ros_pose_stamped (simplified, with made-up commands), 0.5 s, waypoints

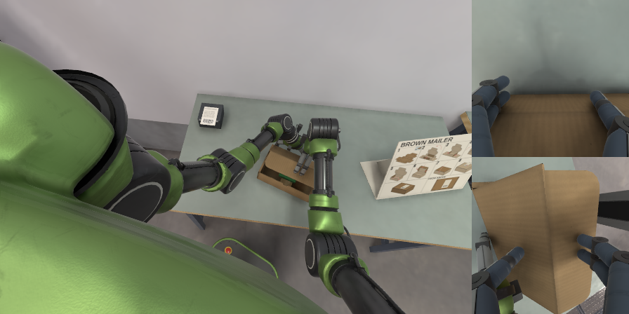R 541 12 199, -30 -3 -95, -95 -8 30, 73, tips 0 -45 145, 12 45 146, -12 45 146. L 659 86 70, 26 0 -97, -1 -100 0, 112, tips 0 65 146, 12 -63 147, -12 -64 146. Base. Camera 89 35 969, 39 25 -89, 53 -85 0
right_pose: {position: {x: 0.5409, y: 0.0120, z: 0.1989}, orientation: {x: 0.727, y: -0.670, z: -0.102, w: 0.112}}
right_gripper: {position: 0.0731}
right_thumb: {thumb_x: 0.0000, thumb_y: -0.0453, thumb_z: 0.1453}
right_index: {index_x: 0.0115, index_y: 0.0447, index_z: 0.1463}
right_middle: {middle_x: -0.0115, middle_y: 0.0450, middle_z: 0.1465}
left_pose: {position: {x: 0.6588, y: 0.0865, z: 0.0704}, orientation: {x: 0.991, y: -0.004, z: 0.130, w: 0.001}}
left_gripper: {position: 0.1118}
left_thumb: {thumb_x: 0.0000, thumb_y: 0.0651, thumb_z: 0.1456}
left_index: {index_x: 0.0115, index_y: -0.0635, index_z: 0.1465}
left_middle: {middle_x: -0.0115, middle_y: -0.0641, middle_z: 0.1463}
base: {forward: 0.0000, left: 0.0000, turn_left: 0.000}

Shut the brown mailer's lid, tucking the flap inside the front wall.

right_pose: {position: {x: 0.5398, y: 0.0112, z: 0.1455}, orientation: {x: 0.738, y: -0.675, z: 0.009, w: -0.005}}
right_gripper: {position: 0.0723}
right_thumb: {thumb_x: 0.0000, thumb_y: -0.0450, thumb_z: 0.1452}
right_index: {index_x: 0.0115, index_y: 0.0435, index_z: 0.1463}
right_middle: {middle_x: -0.0115, middle_y: 0.0440, middle_z: 0.1466}
left_pose: {position: {x: 0.6591, y: 0.0865, z: 0.0703}, orientation: {x: 0.991, y: -0.004, z: 0.130, w: 0.001}}
left_gripper: {position: 0.1117}
left_thumb: {thumb_x: 0.0000, thumb_y: 0.0655, thumb_z: 0.1459}
left_index: {index_x: 0.0115, index_y: -0.0638, index_z: 0.1464}
left_middle: {middle_x: -0.0115, middle_y: -0.0640, middle_z: 0.1462}
base: {forward: -0.0001, left: 0.0001, turn_left: 0.000}
